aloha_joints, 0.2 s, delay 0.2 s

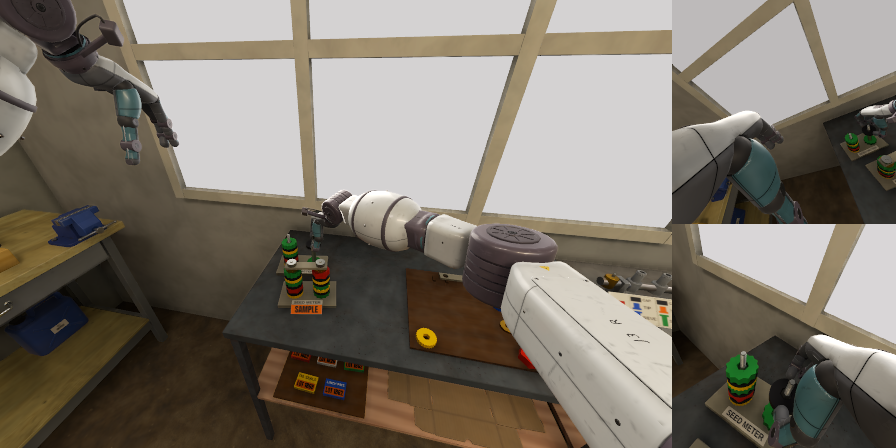R joints 97 8 -93 56 72 -44 47, 914 173 117, -8 27 -96, 97 24 -1, 30, tips 24 24 136, 25 92 137, 9 56 78. L joints 93 63 -36 102 66 -104 34, 668 461 531, 0 0 -100, -99 -17 0, 119, tips 22 14 152, 30 -130 154, 6 -130 154. Torso joints 524. Base. Camera 171 9 662, 85 9 -52, 10 -99 0
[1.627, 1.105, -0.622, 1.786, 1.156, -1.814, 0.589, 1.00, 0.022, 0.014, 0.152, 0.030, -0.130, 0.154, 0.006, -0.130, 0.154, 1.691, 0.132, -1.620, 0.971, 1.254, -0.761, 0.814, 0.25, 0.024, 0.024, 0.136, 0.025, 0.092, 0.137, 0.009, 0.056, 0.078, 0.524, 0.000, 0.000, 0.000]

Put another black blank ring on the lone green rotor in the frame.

[1.629, 1.106, -0.621, 1.786, 1.156, -1.815, 0.589, 1.00, 0.022, 0.014, 0.152, 0.030, -0.130, 0.154, 0.006, -0.130, 0.154, 1.638, 0.105, -1.648, 0.908, 1.245, -0.694, 0.796, 0.13, 0.024, 0.034, 0.133, 0.026, 0.083, 0.134, 0.009, 0.056, 0.078, 0.524, 0.000, 0.000, 0.000]
